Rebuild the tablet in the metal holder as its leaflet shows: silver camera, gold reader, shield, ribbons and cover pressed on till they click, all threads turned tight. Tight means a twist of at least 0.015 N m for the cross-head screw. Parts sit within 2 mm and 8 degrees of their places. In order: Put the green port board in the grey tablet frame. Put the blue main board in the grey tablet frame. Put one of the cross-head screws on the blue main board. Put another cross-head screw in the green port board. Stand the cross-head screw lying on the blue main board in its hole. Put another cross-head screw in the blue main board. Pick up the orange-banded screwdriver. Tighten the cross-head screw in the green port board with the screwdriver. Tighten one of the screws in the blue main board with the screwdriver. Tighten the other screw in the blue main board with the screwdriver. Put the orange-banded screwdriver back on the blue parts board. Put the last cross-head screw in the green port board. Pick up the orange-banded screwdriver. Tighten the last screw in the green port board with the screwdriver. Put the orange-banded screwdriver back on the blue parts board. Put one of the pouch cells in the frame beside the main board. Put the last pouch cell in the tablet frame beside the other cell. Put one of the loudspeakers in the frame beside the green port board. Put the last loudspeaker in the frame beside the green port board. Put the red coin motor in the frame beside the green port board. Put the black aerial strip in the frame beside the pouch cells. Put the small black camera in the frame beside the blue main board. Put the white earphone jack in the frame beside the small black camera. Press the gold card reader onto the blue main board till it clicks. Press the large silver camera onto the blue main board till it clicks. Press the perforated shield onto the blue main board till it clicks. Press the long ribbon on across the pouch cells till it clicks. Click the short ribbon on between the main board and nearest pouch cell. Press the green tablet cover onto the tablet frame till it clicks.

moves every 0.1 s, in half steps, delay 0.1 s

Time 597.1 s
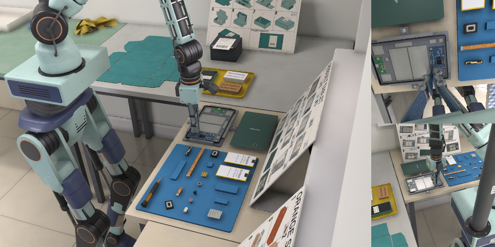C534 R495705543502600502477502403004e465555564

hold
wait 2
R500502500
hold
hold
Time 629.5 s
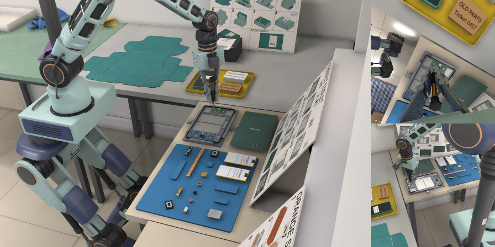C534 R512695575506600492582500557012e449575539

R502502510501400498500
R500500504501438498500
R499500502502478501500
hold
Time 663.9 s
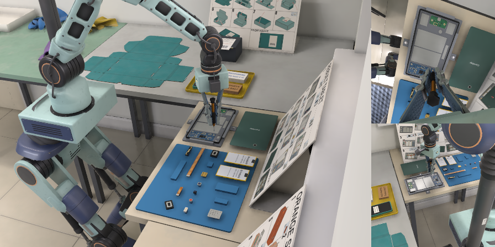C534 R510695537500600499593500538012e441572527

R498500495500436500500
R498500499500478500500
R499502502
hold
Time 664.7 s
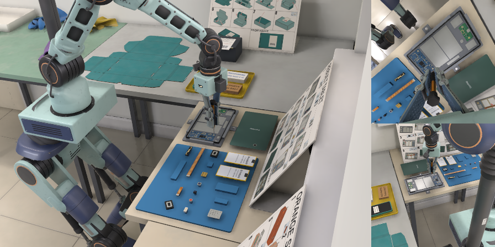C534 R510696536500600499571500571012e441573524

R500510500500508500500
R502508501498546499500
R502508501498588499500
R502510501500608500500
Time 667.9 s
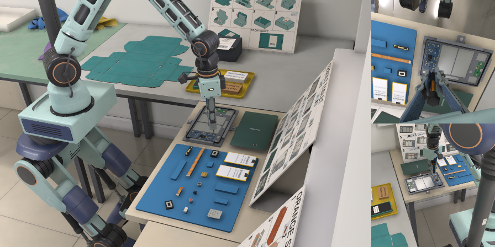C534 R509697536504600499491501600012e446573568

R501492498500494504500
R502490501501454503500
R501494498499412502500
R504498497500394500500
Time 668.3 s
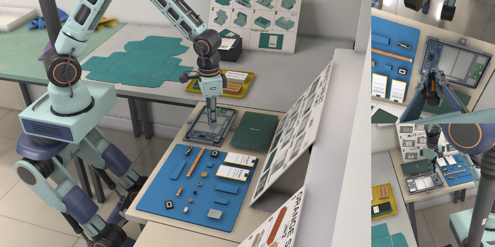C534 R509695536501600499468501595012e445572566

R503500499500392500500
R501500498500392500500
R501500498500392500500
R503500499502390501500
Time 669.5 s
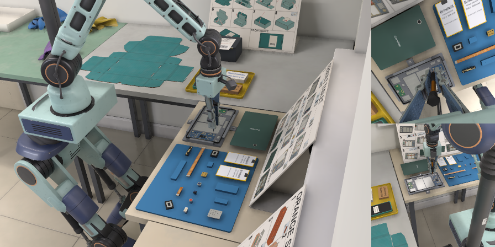C534 R511695535501600500468501405012e443570545

R502502505500390500500
R500502504500390500500
R498500504500392500500
R498500504500390500500
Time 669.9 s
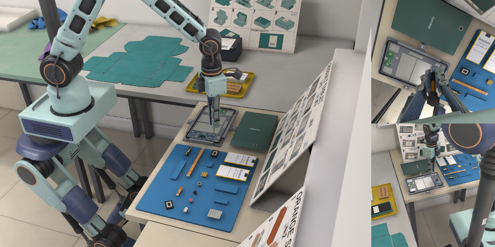C534 R511695536501600500549500413012e443570538

R499500502500392500500
R497500501500392500500
R497498501500392500500
R497500501500390500500
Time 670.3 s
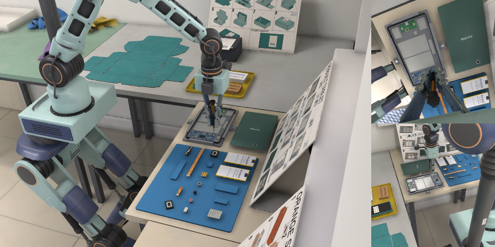C534 R510695537500600500597500477012e442571532

R498500499500390500500e496504476
R498500499500392500500
R497500501500398500500
R498500499500438500500
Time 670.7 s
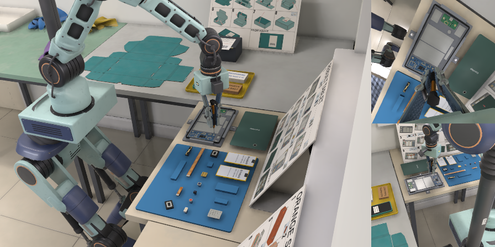C534 R510695537500600499582500557012e441572526

hold
R500500500500498500500
hold
R500502500
R500506500
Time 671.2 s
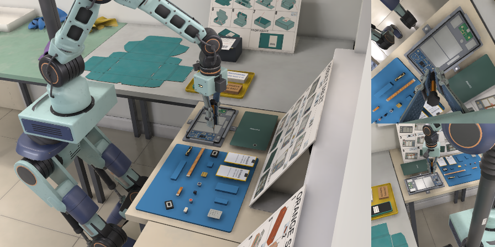C534 R510695536500600499571500570012e441572525

R499510497
R499510497
R498508499500508500500
R500508500498546499500
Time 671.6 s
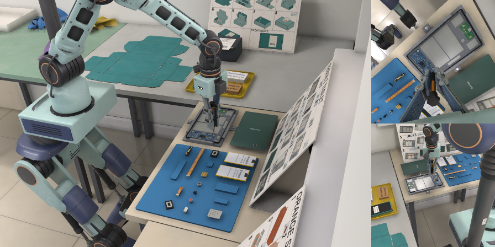C534 R510697536500600499572500570012e442573525

R502510501498588499500
R502510501500606500500
R503510499500610500500
R503510499499610502500
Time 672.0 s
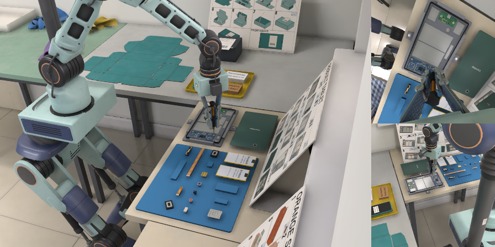C534 R510697536501600499599500514012e443572532

R503510499497610501500
R501510498498610499500
R502510496498610499500
R502510496499610502500
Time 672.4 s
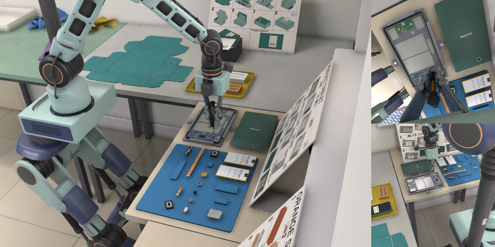C534 R511697536500600499577499436012e444571539

R502510496499612502500
R500510496499612502500
R500510496499612502500
R497510496499610502500
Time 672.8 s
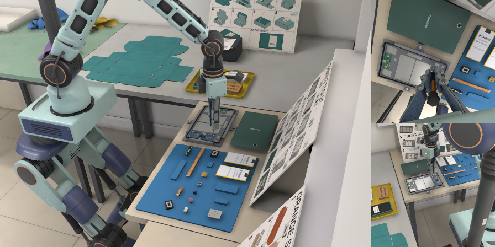C534 R511697536498600501504501400012e445571544

R497510496498610499500
R495512496497610501500
R494512495499612502500
R493512497499610502500
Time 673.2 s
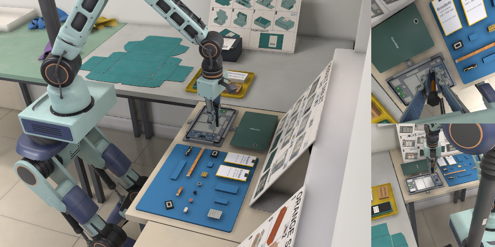C534 R511697535500600502429501430012e445571549

R495512497499610502500
R494512499498612504500
R494512499498612504500
R494512499497612501500
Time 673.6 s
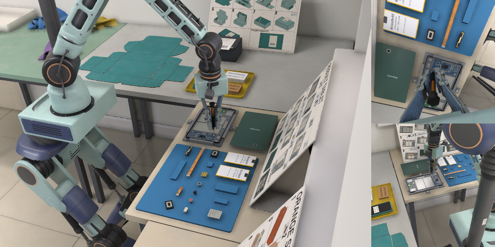C534 R510697535502600503400502505012e445571555

R496512500497610501500
R496512500499612502500
R498512499499612502500
R498512499499612502500
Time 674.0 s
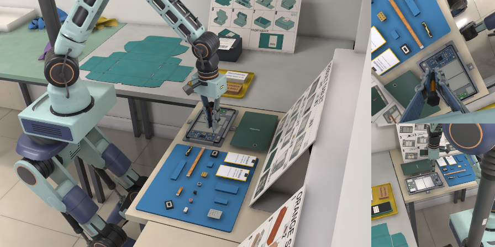C534 R509697535504600502437501577012e445572563

R498512499497604501500
R498512499497566501500
hold
hold
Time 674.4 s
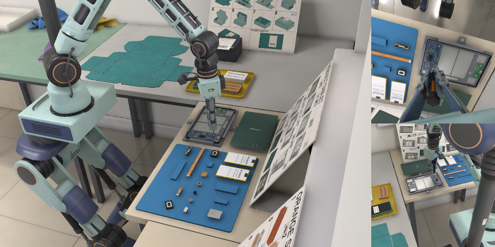C534 R509697536504600500491500600012e446573569

hold
R501500498498500504500
R503492499497494505500
R503490499498454504500
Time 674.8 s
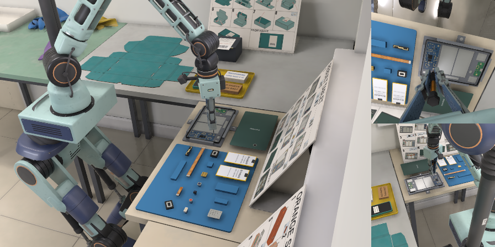C534 R509696536503600500490501600012e446574569

R501494498499412502500
R502498496500394500500
R501500498500392500500
R503500499502392501500
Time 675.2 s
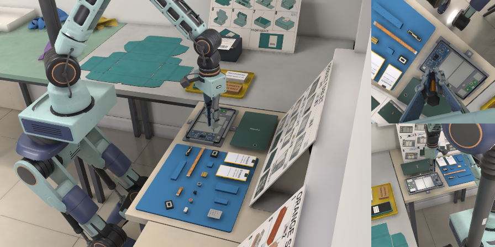C534 R510696535502600499433502574012e445571562

R503498499502392501500
R503500499500390500500
R503500499500390500500
R502500501500390500500
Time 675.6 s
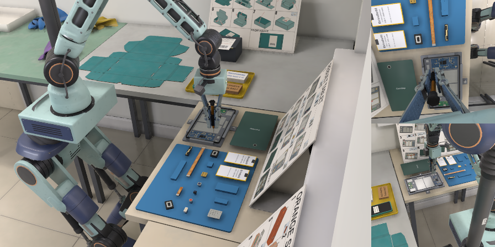C534 R510695535501600500400501500012e444570555

R502500501500390500500
R502500501500392500500
R502500501500392500500
R501500503500394500500
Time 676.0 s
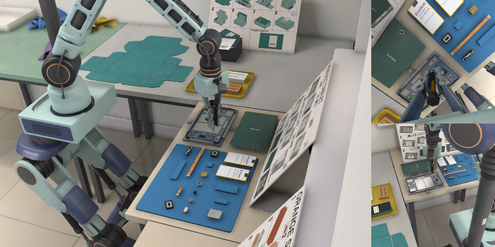C534 R511695535501600500433501426012e443570548

R501500503500392500500e501502480
R503500504500390500500
R502502505500390500500
R500500504500390500500
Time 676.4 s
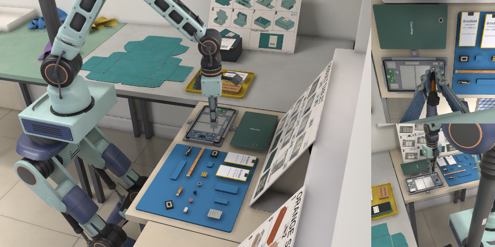C534 R511695536501600500510500400012e443570543

R498500504500392500500
R499500502500392500500
R499500502500392500500
R497500501500392500500
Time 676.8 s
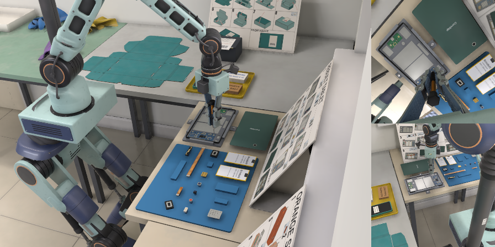C534 R511695537500600500580500440012e442570537

R497500501500390500500
R497500501500392500500
R497500501500392500500
R498500499500390500500
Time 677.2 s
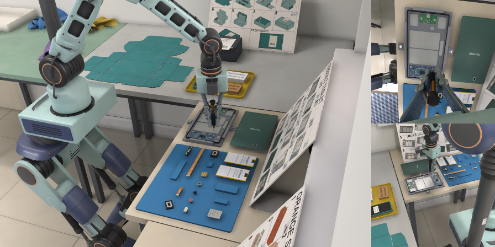C534 R510695537500600500598500519012e442571530

R498500499500398500500
R498500499501438498500
R498500499501478498500
hold
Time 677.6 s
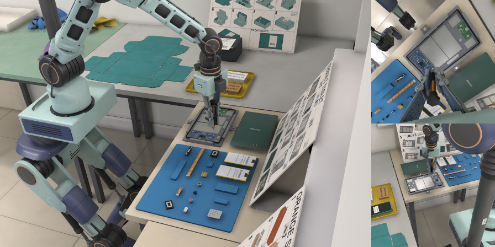C534 R510695537501600500571500570012e441572526

hold
R501504498
R499510497499502502500
R498510499
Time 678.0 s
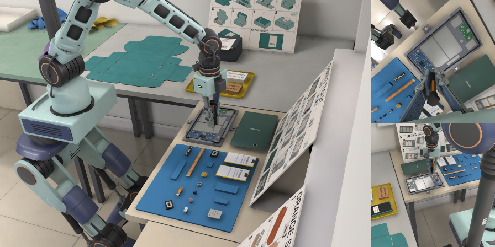C534 R510696536501600500571500571012e441573526

R500508500498508499500
R500508500498546499500
R502510501500586500500
R502510501500606500500
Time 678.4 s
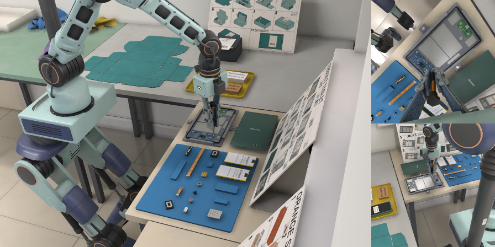C534 R510697536501600499586500552012e442572529

R503510499498610499500
R503510499497610501500
R503510499499612502500
R502510496500612500500
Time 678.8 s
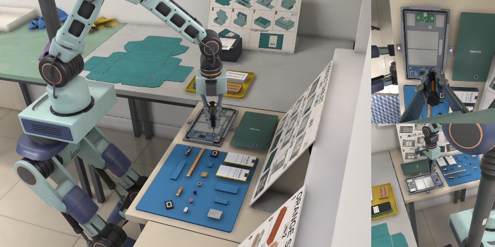C534 R510697536499600499596500472012e444571536

R502510496498610499500
R502510496497610501500
R502510496499610502500
R500510496499610502500
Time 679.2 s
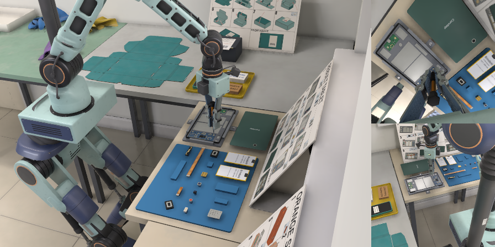C534 R511697536499600500544500410012e445571542

R499510497497610501500
R497510496497612501500
R497510496499612502500
R495512496499612502500
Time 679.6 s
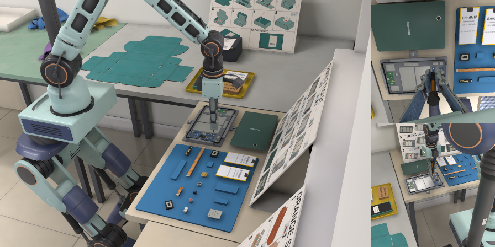C534 R511697536499600502463501407012e446571547

R493512497497610501500
R493514497497610501500
R493514497499610502500
R495512497499610502500
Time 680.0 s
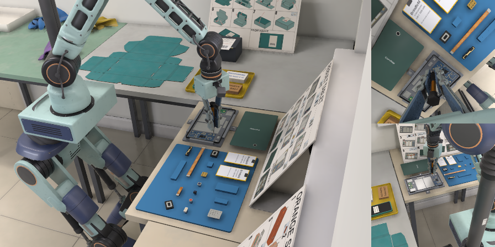C534 R510697535501600503407502464012e445571553

R494512499498612504500
R494512499498610504500e508510544
R494512499499612502500
R496512500497610501500
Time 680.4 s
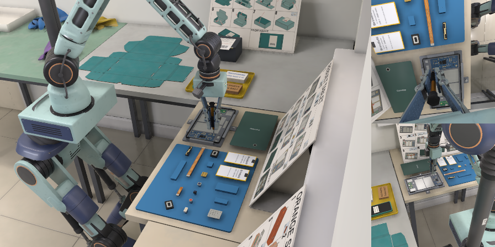C534 R510697535503600503411501545012e445572561

R497512501496610503500
R497512501499610502500
R498512499499602502500
R498512499497566501500
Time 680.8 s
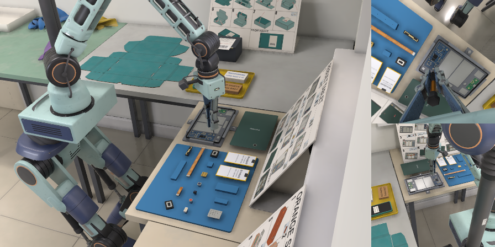C534 R509697536504600501472500596012e446574569

hold
hold
hold
R501500498498502504500
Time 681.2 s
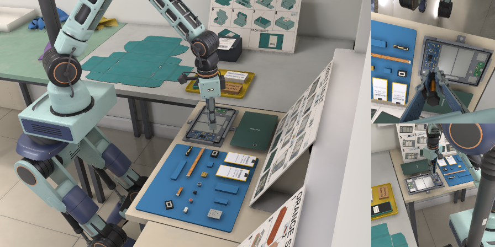C534 R509697536504600500491501600012e446574571

R501492498499494506500
R502490501500454504500
R501494498500412500500
R502498496500394500500
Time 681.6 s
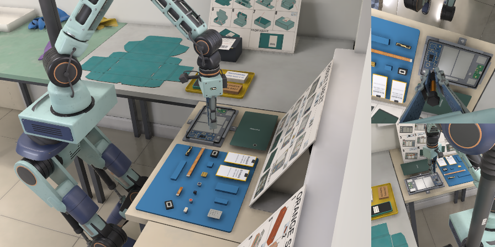C534 R510696536501600499468501595012e446573568

R501500498500392500500
R503500499500390500500
R501500498500392500500
R503500499502392501500
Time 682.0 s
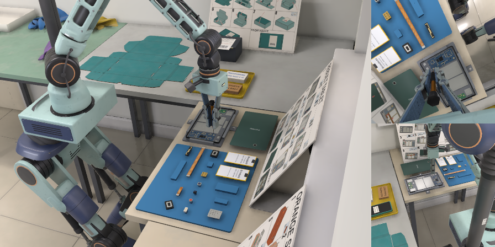C534 R510695535502600500408502540012e445571560

R503500499502392501500
R503500499500390500500
R502500501500392500500
R502500501500392500500
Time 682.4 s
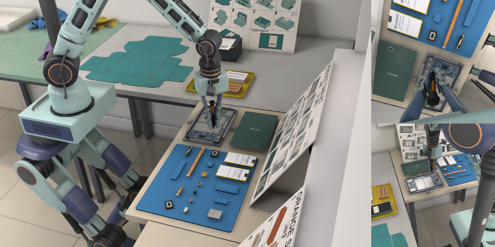C534 R510696535501600500409501459012e444570553

R502500501500392500500
R501500503500392500500
R501500503500390500500
R503500504502392501500
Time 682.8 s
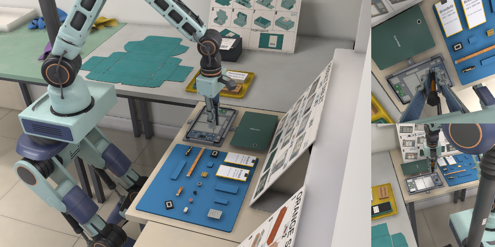C534 R511695535501600500468500405012e443570546

R502500505502390501500
R500500504500390500500e498500481
R498500504500392500500
R498500504500392500500
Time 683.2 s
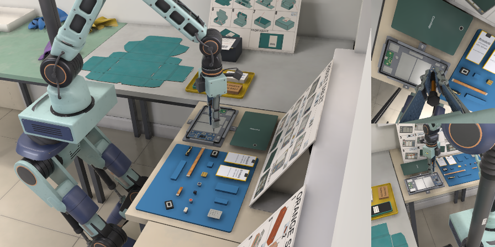C534 R511695536500600500550500413012e443570541

R499500502501392498500
R497500501501390498500
R497500501500392500500
R497500501500390500500
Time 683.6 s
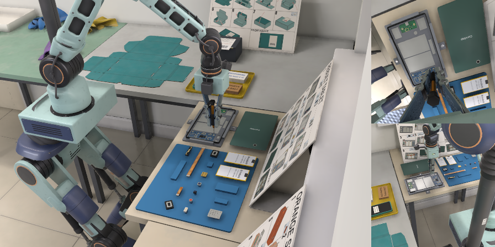C534 R510695537500600500597500477012e442571535

R498500499500390500500
R498500499500392500500
R498500499501398498500
R498500499501436498500
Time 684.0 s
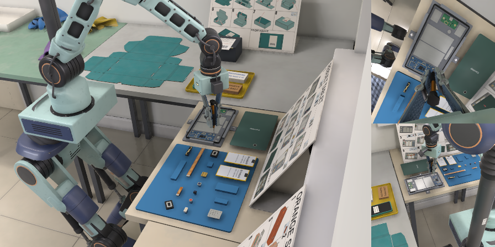C534 R510695537500600499583500556012e441572528

hold
R500500500500498500500
R500500500
hold
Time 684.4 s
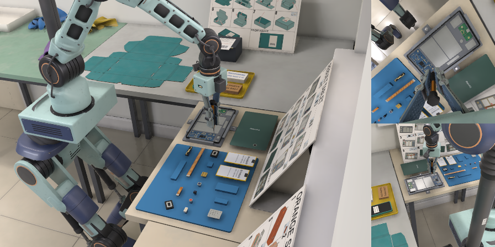C534 R510695536501600500571499571012e441572527

R500504500499500502500
R499510497
R499512497
R498508499498508499500
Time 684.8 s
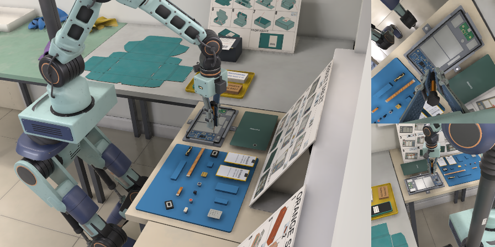C534 R510697536500600500571500571012e442573527

R500508500498546499500
R502510501500588500500
R503510499500606500500
R503510499498610499500
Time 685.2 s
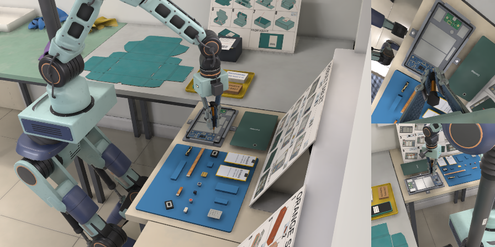C534 R510697536500600499597500524012e442572532

R503510499497610501500
R504510497499612502500
R502510496500612500500
R502510496498610499500
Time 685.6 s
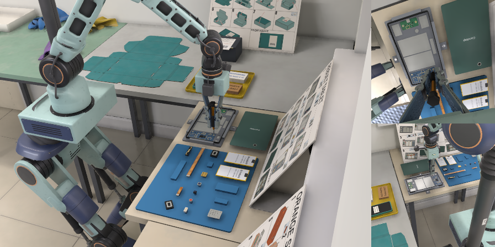C534 R511697536500600500583500444012e444571538

R500510496497610501500
R500510496498612504500
R500510496499612502500
R497510496499610502500
